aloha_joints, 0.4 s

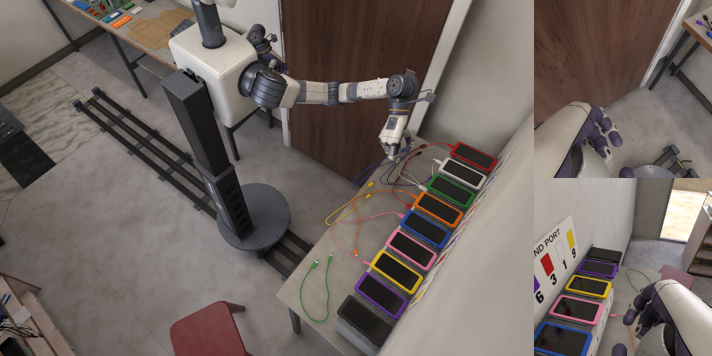R joints 53 4 60 110 -91 -95 86, 256 -641 1179, 5 -53 -85, -100 0 -6, 12, tips 17 28 107, 18 66 108, 6 44 74, -10 41 66, -21 39 60. L joints 15 27 -27 126 52 -96 54, 365 64 1026, -51 -44 -74, -86 21 46, 14, tips 17 -26 106, 17 -67 108, 7 -43 74, -10 -40 66, -21 -39 60. Torso joints 849. Base. Camera -451 -867 2104, 31 45 -84, 72 -69 -10
[0.254, 0.475, -0.474, 2.200, 0.905, -1.674, 0.946, 0.15, 0.017, -0.026, 0.106, 0.017, -0.067, 0.108, 0.007, -0.043, 0.074, -0.010, -0.040, 0.066, -0.021, -0.039, 0.060, 0.925, 0.072, 1.047, 1.918, -1.591, -1.659, 1.507, 0.13, 0.017, 0.028, 0.107, 0.018, 0.066, 0.108, 0.006, 0.044, 0.074, -0.010, 0.041, 0.066, -0.021, 0.039, 0.060, 0.849, 0.000, 0.000, 0.000]

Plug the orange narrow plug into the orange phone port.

[0.253, 0.476, -0.474, 2.199, 0.904, -1.673, 0.944, 0.15, 0.017, -0.026, 0.107, 0.017, -0.067, 0.108, 0.007, -0.043, 0.075, -0.010, -0.040, 0.066, -0.021, -0.039, 0.059, 1.047, 0.174, 1.421, 1.892, -1.736, -1.505, 1.717, 0.13, 0.017, 0.028, 0.106, 0.017, 0.066, 0.108, 0.006, 0.044, 0.074, -0.010, 0.040, 0.066, -0.021, 0.039, 0.059, 0.850, 0.000, 0.000, 0.000]
